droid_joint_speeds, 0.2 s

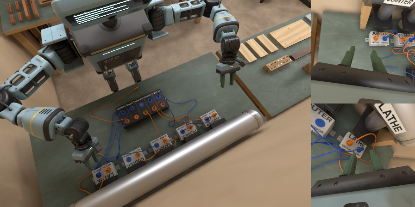R joints 127 59 -106 112 57 -71 9, 589 -332 169, 59 -16 -79, 60 -57 57, 37. L joints 145 87 -116 111 82 -56 17, 525 463 199, 61 -11 -79, -18 -98 0, 44. Torso joints 423. Base. Camera 725 -94 935, -34 19 -92, 45 89 2

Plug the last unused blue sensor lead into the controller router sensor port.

[0.28, -0.18, -0.40, 0.08, -0.19, -0.37, -1.28, 0.67, 0.01, 0.00, 0.01, 0.00, 0.00, -0.01, 0.00, 0.60, -0.003, 0.000, 0.000, 0.00]
